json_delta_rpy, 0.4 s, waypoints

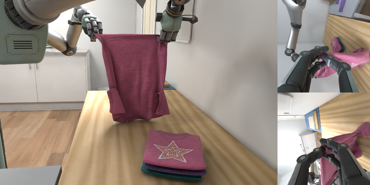R 556 -276 385, 34 72 -60, -26 -54 -80, 0, tips 0 -3 142, 23 -1 143, 0 14 148, -23 1 143. L 326 -99 390, -15 -93 -35, 7 34 -94, 0, tips 0 3 142, 23 4 143, 0 -14 149, -23 4 143. Base. Camera -21 -988 398, 52 81 -27, 84 -54 3

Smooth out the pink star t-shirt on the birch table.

{"right": {"position": {"x": -4.9, "y": -27.3, "z": 43.8}, "rotation": {"roll": 6.2, "pitch": -2.7, "yaw": -0.2}, "thumb": {"thumb_x": 0.0, "thumb_y": 10.8, "thumb_z": -6.0}, "index": {"index_x": 0.0, "index_y": 0.7, "index_z": 0.0}, "middle": {"middle_x": 0.0, "middle_y": -16.0, "middle_z": -6.0}, "ring": {"ring_x": 0.0, "ring_y": -0.9, "ring_z": -0.5}}, "left": {"position": {"x": -4.9, "y": -23.3, "z": 41.3}, "rotation": {"roll": -2.6, "pitch": 0.4, "yaw": 0.5}, "thumb": {"thumb_x": 0.0, "thumb_y": -12.1, "thumb_z": -6.3}, "index": {"index_x": 0.0, "index_y": -0.5, "index_z": 0.0}, "middle": {"middle_x": 0.0, "middle_y": 17.9, "middle_z": -6.7}, "ring": {"ring_x": 0.0, "ring_y": -0.8, "ring_z": 0.1}}, "base": {"forward": 0.0, "left": -0.1, "turn_left": 0.0}}
